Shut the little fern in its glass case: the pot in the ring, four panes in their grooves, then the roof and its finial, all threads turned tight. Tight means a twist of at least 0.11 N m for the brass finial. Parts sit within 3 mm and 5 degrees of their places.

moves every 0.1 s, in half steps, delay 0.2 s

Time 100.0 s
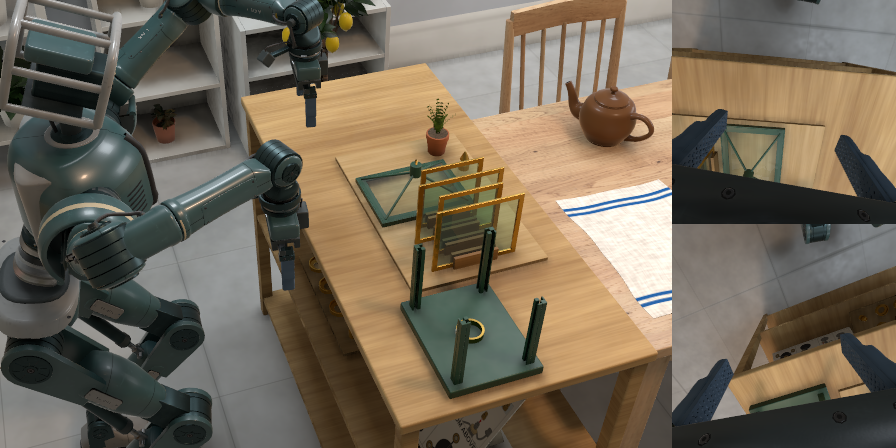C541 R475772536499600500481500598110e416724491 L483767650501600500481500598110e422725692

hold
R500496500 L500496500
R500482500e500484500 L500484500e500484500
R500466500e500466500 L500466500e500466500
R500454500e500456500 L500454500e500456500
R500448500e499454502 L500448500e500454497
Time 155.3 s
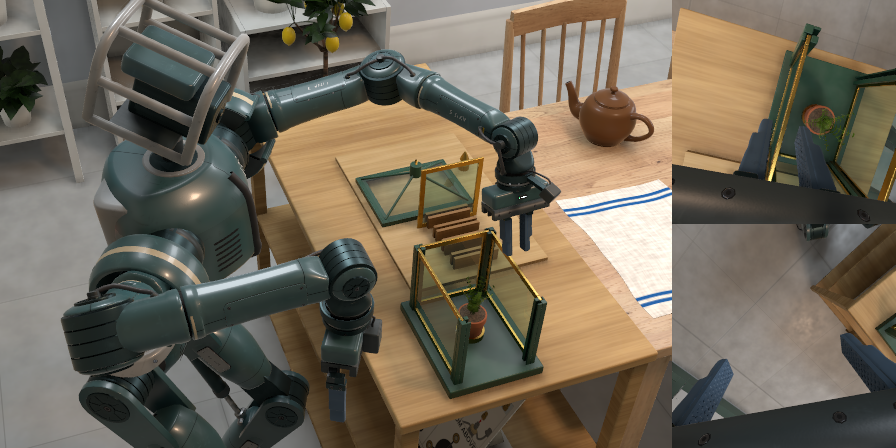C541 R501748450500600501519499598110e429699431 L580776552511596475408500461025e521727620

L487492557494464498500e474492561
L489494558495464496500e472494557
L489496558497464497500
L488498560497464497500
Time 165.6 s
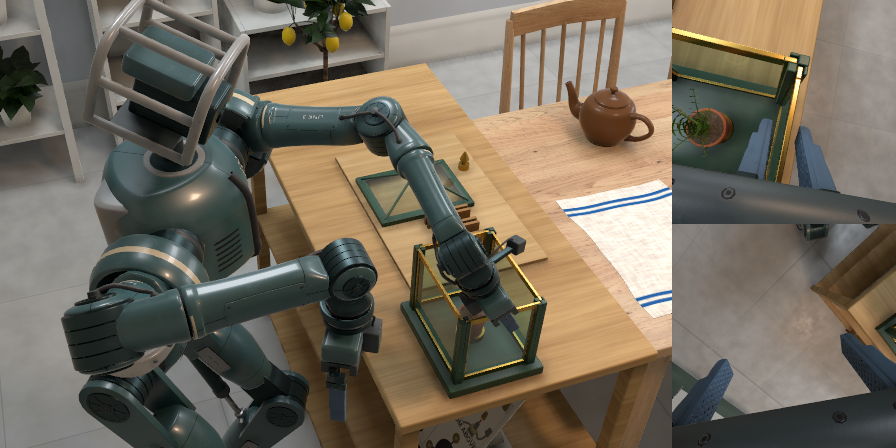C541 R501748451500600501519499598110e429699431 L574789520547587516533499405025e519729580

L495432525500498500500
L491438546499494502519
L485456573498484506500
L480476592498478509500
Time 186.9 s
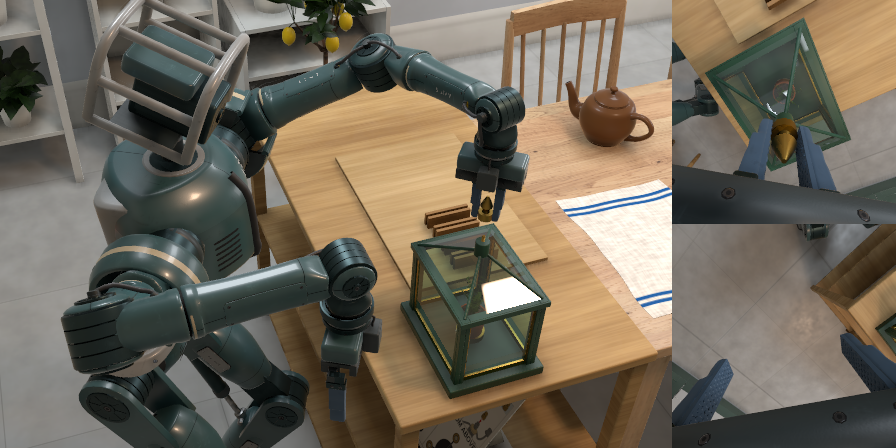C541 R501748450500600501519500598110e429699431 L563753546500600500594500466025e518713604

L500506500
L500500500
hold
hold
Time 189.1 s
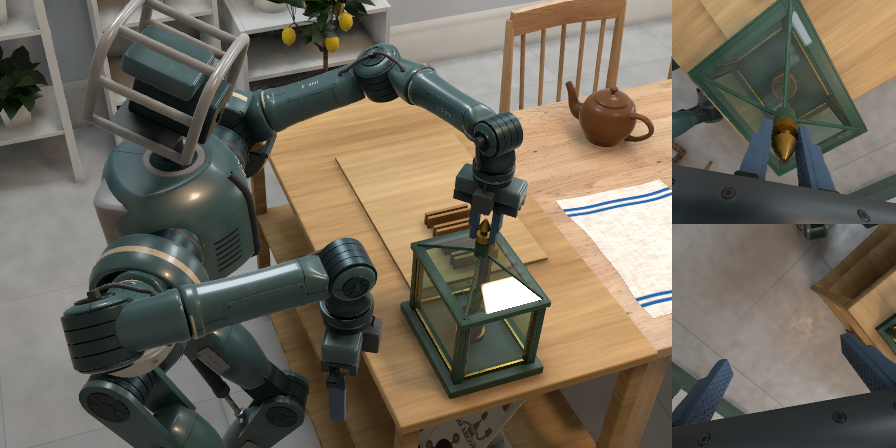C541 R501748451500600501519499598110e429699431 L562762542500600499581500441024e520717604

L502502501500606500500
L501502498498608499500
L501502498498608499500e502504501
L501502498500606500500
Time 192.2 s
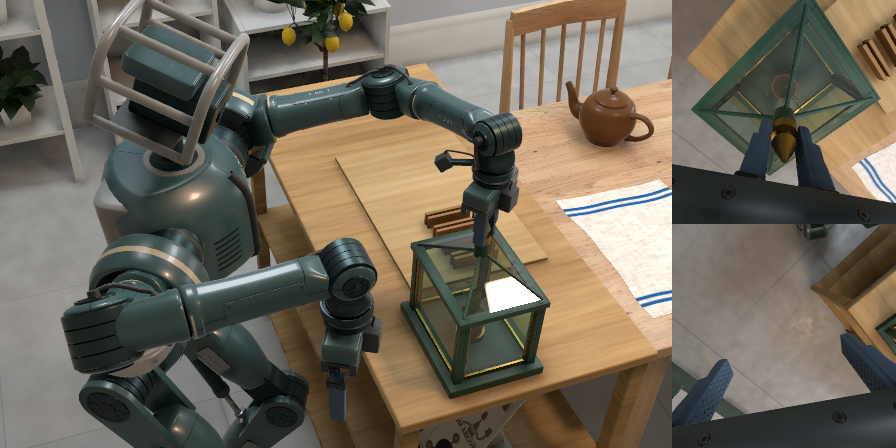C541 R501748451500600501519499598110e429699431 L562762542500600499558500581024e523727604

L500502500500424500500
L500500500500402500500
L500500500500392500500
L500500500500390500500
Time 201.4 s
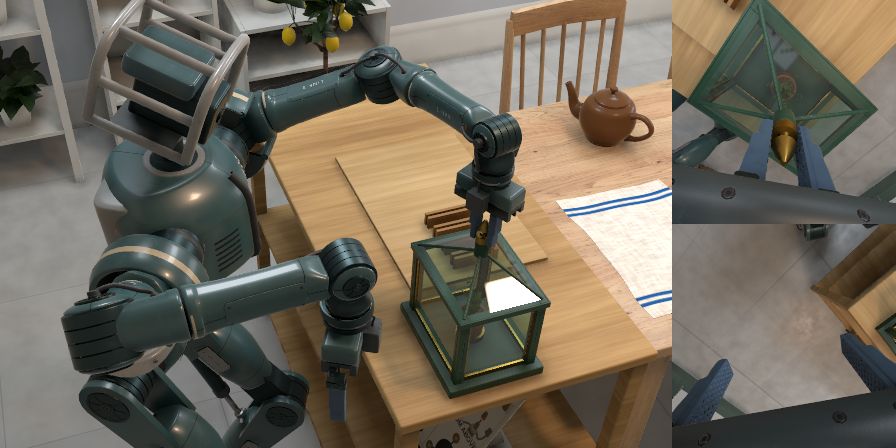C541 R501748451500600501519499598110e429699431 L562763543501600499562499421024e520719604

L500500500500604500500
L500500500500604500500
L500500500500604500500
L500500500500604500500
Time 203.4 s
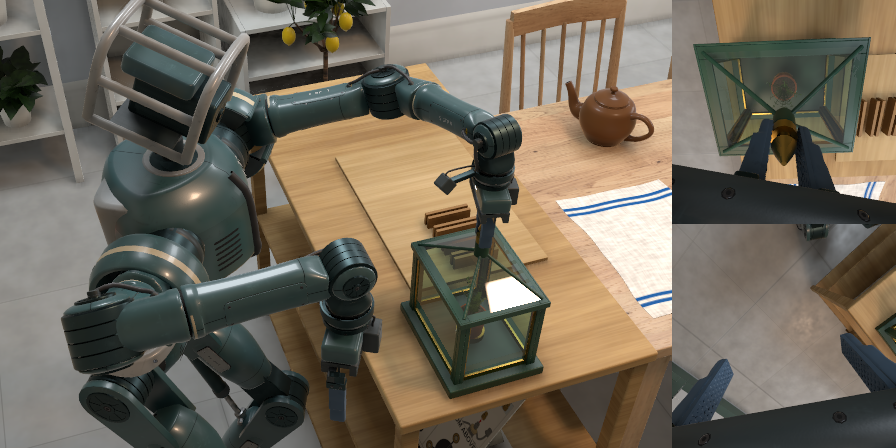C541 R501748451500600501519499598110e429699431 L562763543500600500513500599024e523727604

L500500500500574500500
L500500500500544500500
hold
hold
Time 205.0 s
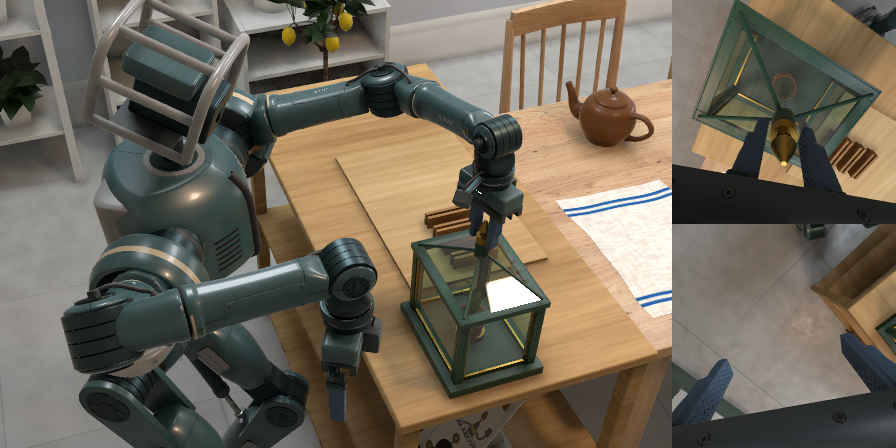C541 R501748451500600501519499598110e429699431 L562763543500600500428500569032e523725604

L500500500498398499500
L500500500498400499500
L500500500500400500500
L500500500500398500500
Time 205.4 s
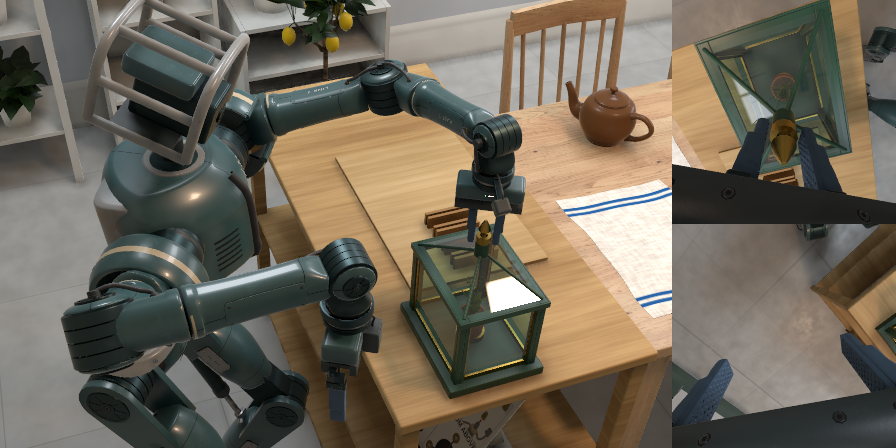C541 R501748451500600501519499598110e429699431 L562763543501600499400501500032e522724605

L500500500500398500500e496486499
L500500500500398500500
L500500500500398500500
L500500500500398500500
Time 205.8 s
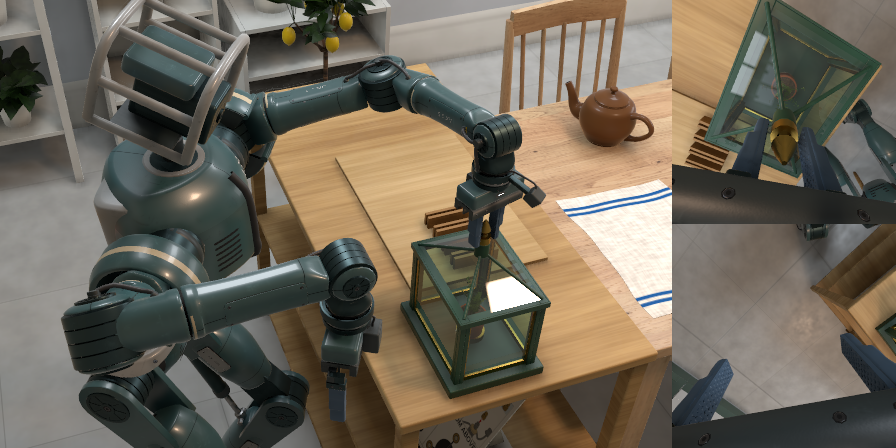C541 R501748451500600501519499598110e429699431 L562763543500600500429500430032e521722604

L500500500500400500500
L500500500500400500500
L500500500500398500500
L500500500500398500500
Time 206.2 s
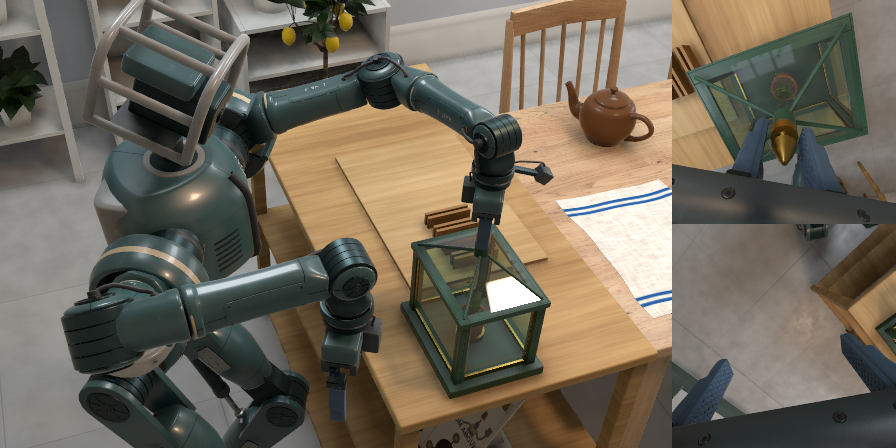C541 R501748451500600501519499598110e429699431 L562763543500600500497500400032e521721604

L500500500500400500500
L500500500500412500500
L500500500500430500468
L500500500500468500500
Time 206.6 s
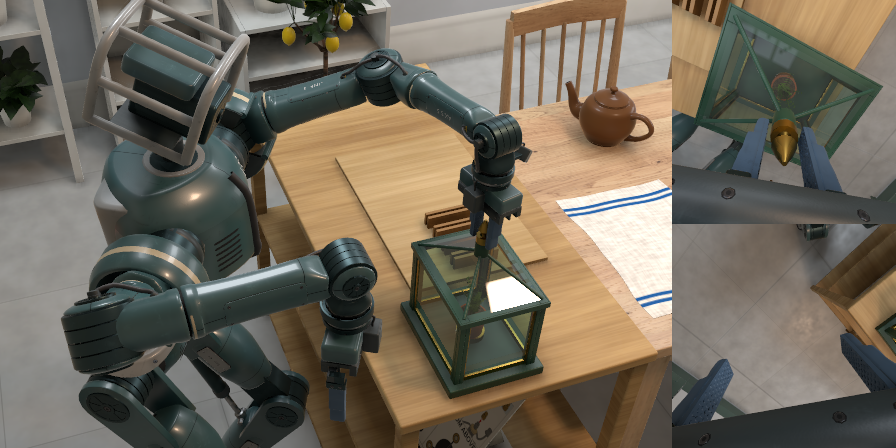C541 R501748451500600501519499598110e429699431 L562763543500600500565499424032e520719604

L500500500500512500500
L500500500500558500500
L500500500500590500500
L500500500500604500500
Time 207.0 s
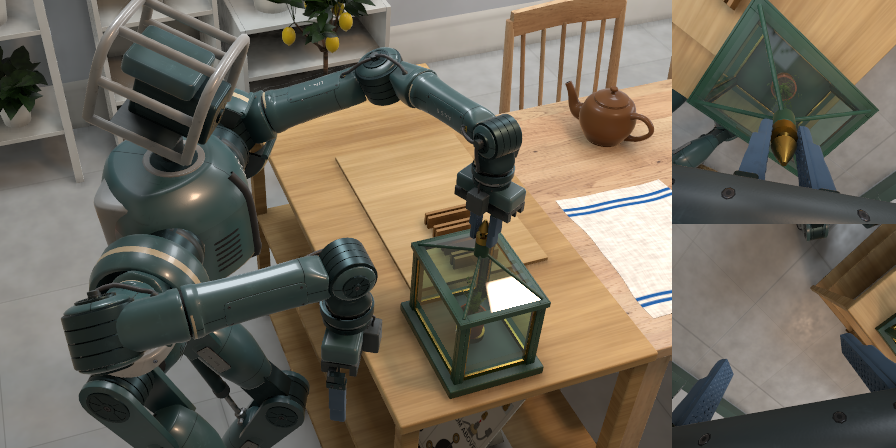C541 R501748451500600501519499598110e429699431 L562763543501600500568499426024e520719604

L500500500500606500500
L500500500500606500500e503502500
L500500500500606500500
L500500500500606500500
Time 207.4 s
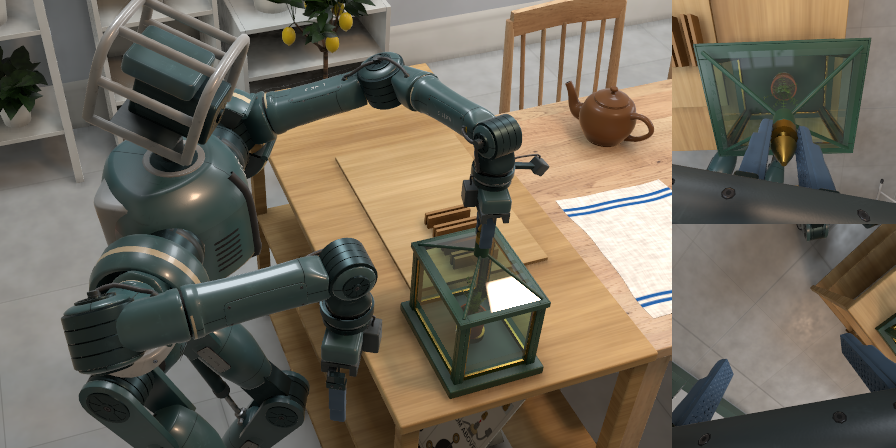C541 R501748451500600501519499598110e429699431 L562763543500600499497499400024e521721604

L500500500500606500500
L500500500500606500500
L500500500500606500500
L500500500500606500500
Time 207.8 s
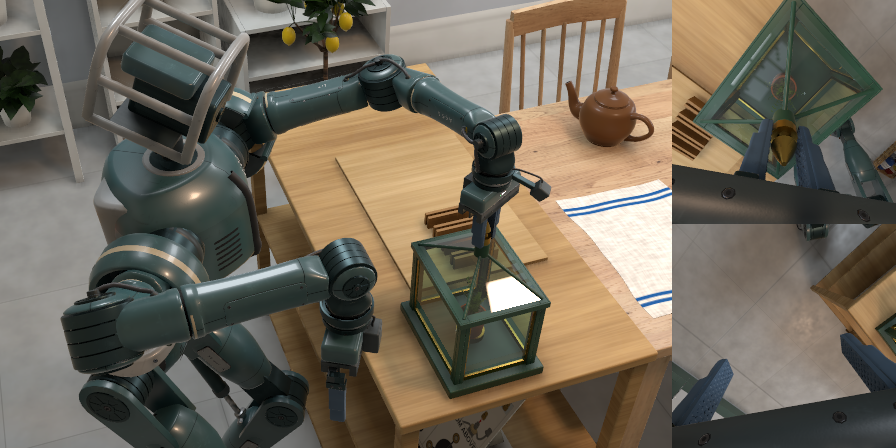C541 R501748451500600501519499598110e429699431 L562763543500600499425500433024e522722605

L500500500500606500500
L500500500500606500500
L500500500500606500500
L500500500500606500500
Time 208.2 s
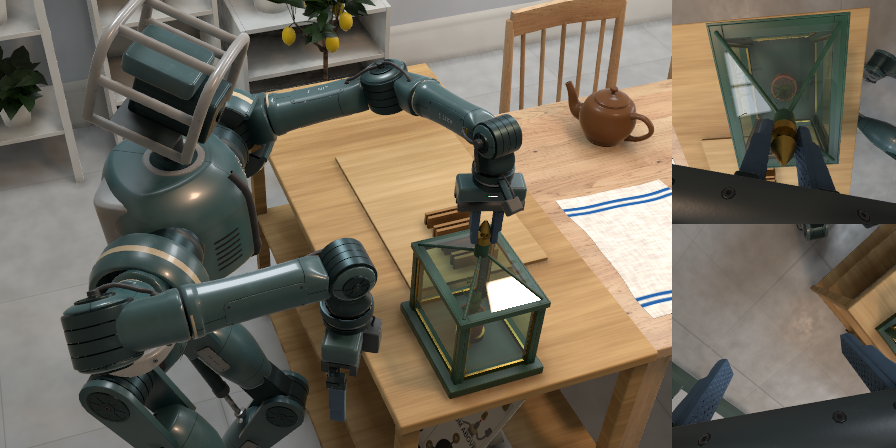C541 R501748451500600501519499598110e429699431 L562763543500600499400500507024e522724605

L500500500500602500500
L500500500500582500500
L500500500500560500500
L500500500500550500500
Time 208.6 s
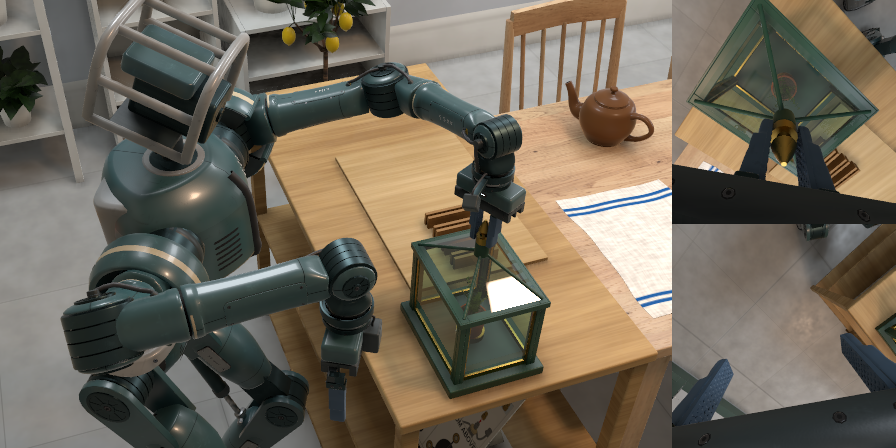C541 R501748451500600501519499598110e429699431 L562763543500600499433500575024e523726604

L500500500500548500500
L500500500500548500500
L500500500500546500500
L500500500500530500500
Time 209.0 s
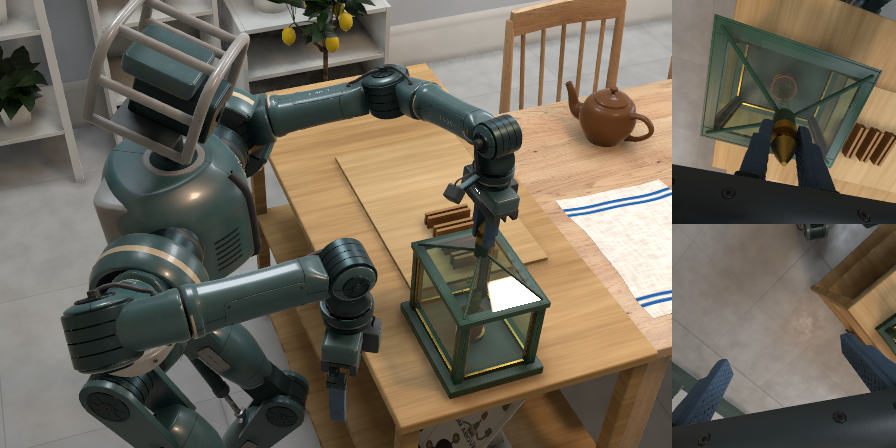C541 R501748451500600501519499598110e429699431 L562763543500600500470500596024e523727604

hold
hold
L500500500500502500519
hold
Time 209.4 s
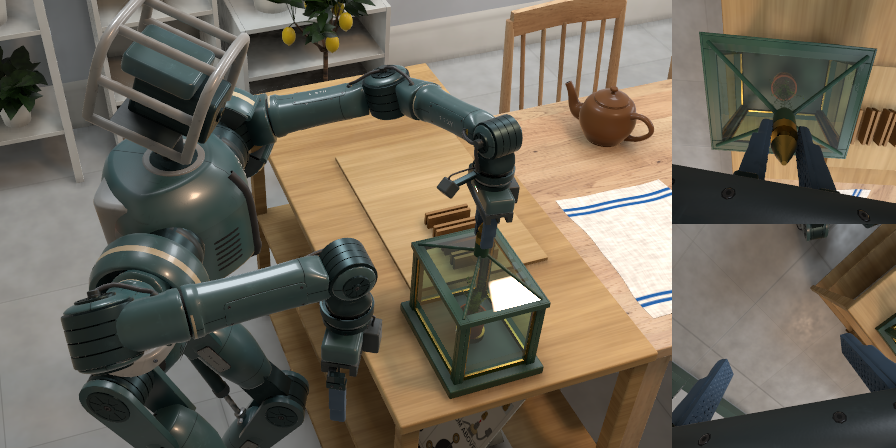C541 R501748451500600501519499598110e429699431 L562763543500600500482500598024e523727604

hold
hold
L500498500
L500484500
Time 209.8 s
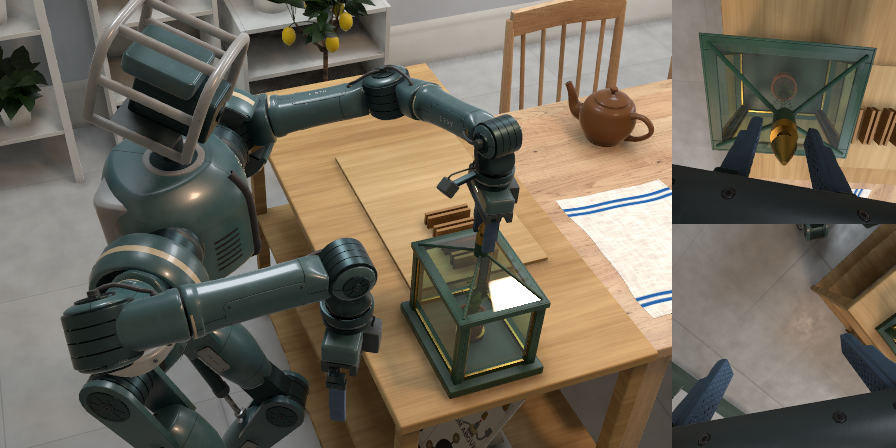C541 R501748451500600501519499598110e429699431 L562763543500600500483500599044e523727604

L498464499
L498440499e484454485
L497422503e477440484
L480422512e476440501
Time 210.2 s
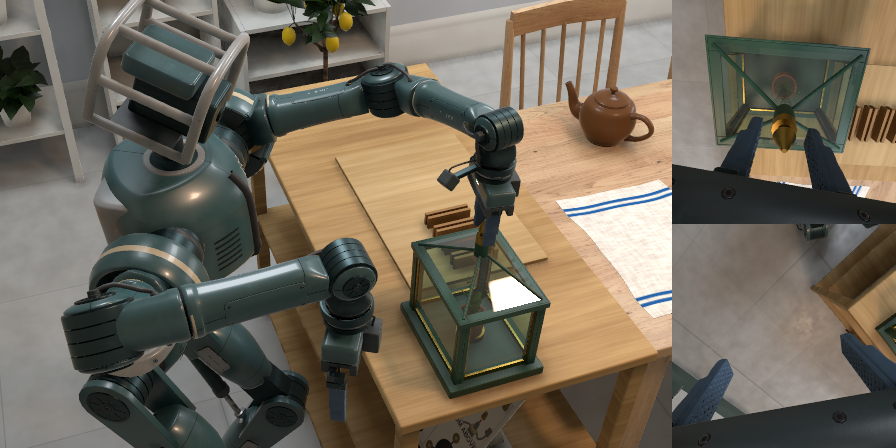C541 R501748451500600501519500598110e429699431 L562756542500600500483500599044e521722602

L461434520e474442525
L448454530e475452549
L439474533e482470560
L452488528
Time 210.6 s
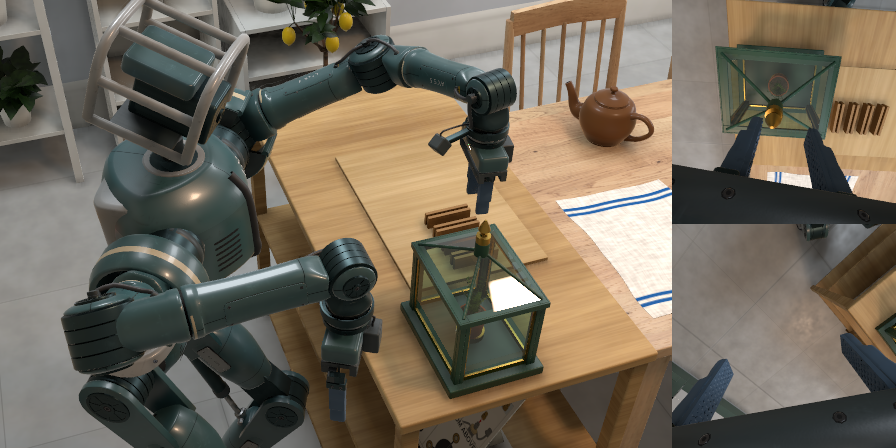C541 R501748451500600501519499598110e429699431 L555741546501600499483501599044e516710607

L468494518
L484498507
hold
hold
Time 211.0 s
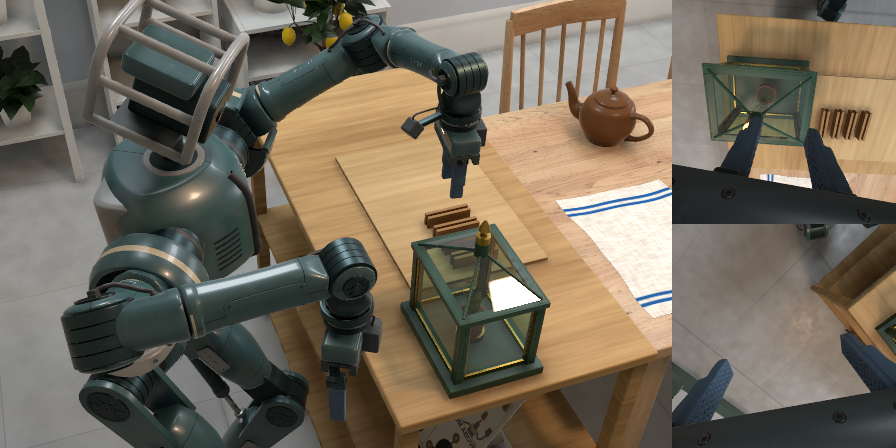C541 R501748451500600501519499598110e429699431 L547739551501600499483501599044e514708614

hold
hold
hold
hold
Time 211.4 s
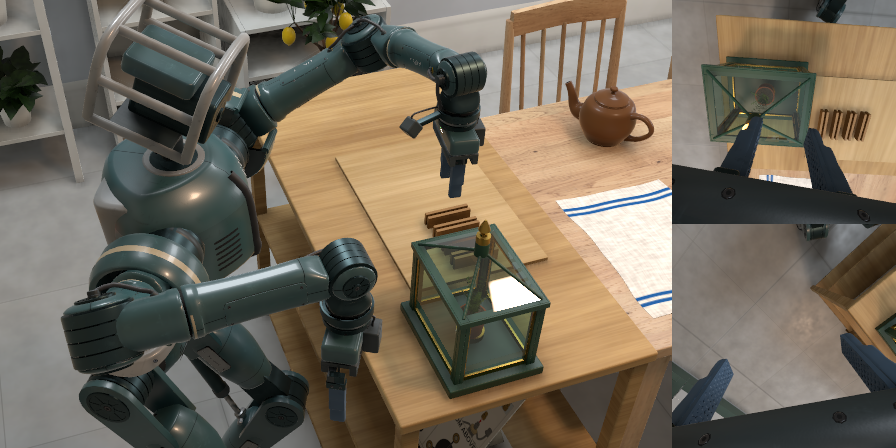C541 R501748451500600501519499598110e429699431 L547739551500600500483500599044e514708615

hold
hold
hold
hold
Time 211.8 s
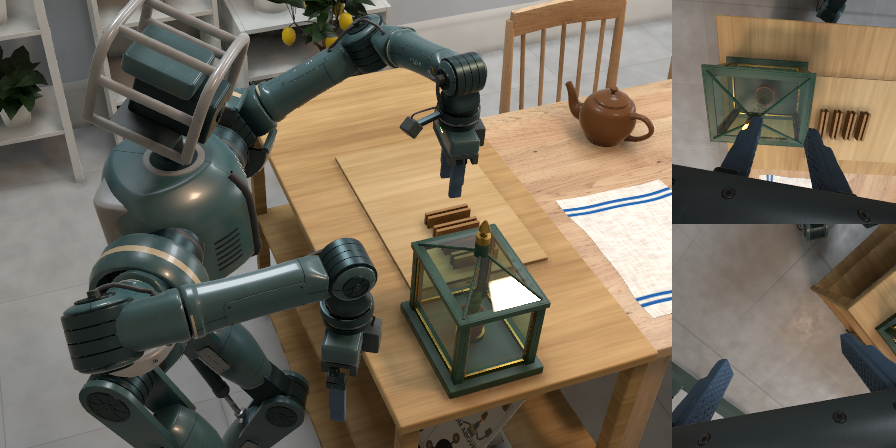C541 R501748451500600501519499598110e429699431 L547739551500600500483500599044e514708615

done
